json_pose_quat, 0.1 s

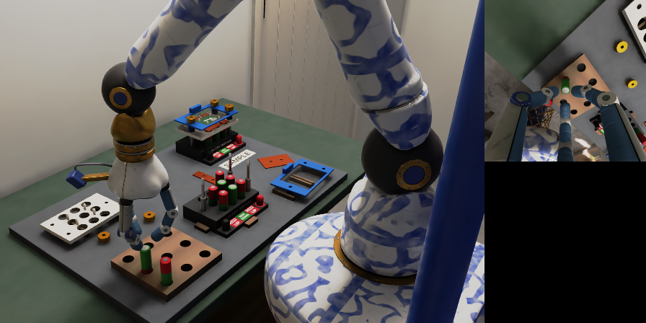R 384 211 109, 0 0 -100, 34 -94 0, 24, tips 0 -20 147, 17 10 147, -17 10 146. Base. Camera -161 666 630, 53 -70 -48, -79 -61 2
{"arm": {"position": [0.384, 0.211, 0.109], "rotation": [0.002, 0.985, 0.170, -0.001], "gripper": 0.024, "thumb": [0.000, -0.020, 0.147], "index": [0.017, 0.010, 0.147], "middle": [-0.017, 0.010, 0.146]}, "base": [0.000, 0.000, 0.000]}

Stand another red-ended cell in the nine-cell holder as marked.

{"arm": {"position": [0.384, 0.212, 0.095], "rotation": [-0.003, 0.985, 0.174, -0.005], "gripper": 0.029, "thumb": [0.000, -0.023, 0.147], "index": [0.019, 0.012, 0.147], "middle": [-0.019, 0.012, 0.146]}}
